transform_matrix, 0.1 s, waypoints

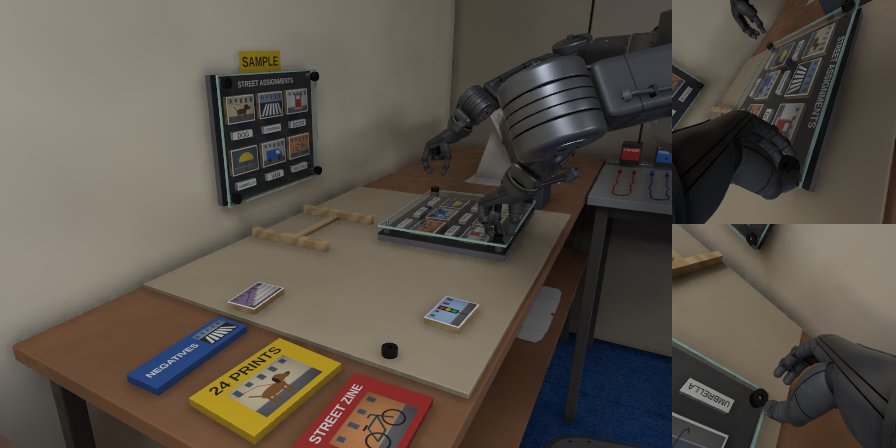R 535 -345 102, 0 0 -100, 93 -36 0, 26, tips 12 20 104, 20 58 105, 5 59 105, -8 34 55, -18 33 50. L 367 5 58, 0 2 -100, -65 76 1, 14, tips 14 -26 104, 20 -51 105, 5 -54 104, -8 -34 53, -18 -33 48. Base. Camera 391 951 394, 30 -90 -32, -95 -31 -2
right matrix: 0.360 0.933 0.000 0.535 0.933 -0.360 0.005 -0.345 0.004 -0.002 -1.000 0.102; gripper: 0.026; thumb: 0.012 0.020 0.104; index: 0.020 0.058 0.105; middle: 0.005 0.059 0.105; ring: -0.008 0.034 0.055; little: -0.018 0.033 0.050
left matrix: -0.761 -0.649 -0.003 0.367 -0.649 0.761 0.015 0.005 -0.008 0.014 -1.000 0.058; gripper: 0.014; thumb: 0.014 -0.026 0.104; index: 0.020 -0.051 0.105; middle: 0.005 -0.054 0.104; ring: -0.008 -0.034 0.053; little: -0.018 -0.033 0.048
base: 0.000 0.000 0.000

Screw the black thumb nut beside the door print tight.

right matrix: 0.360 0.933 -0.002 0.536 0.933 -0.360 0.004 -0.345 0.003 -0.003 -1.000 0.101; gripper: 0.025; thumb: 0.011 0.020 0.104; index: 0.021 0.057 0.105; ring: -0.008 0.034 0.054; little: -0.018 0.034 0.049
left matrix: -0.998 -0.064 -0.001 0.368 -0.064 0.998 0.002 0.004 0.001 0.002 -1.000 0.059; gripper: 0.001; thumb: 0.014 -0.040 0.099; index: 0.019 -0.045 0.103; middle: 0.005 -0.047 0.102; ring: -0.008 -0.034 0.051; little: -0.017 -0.033 0.046
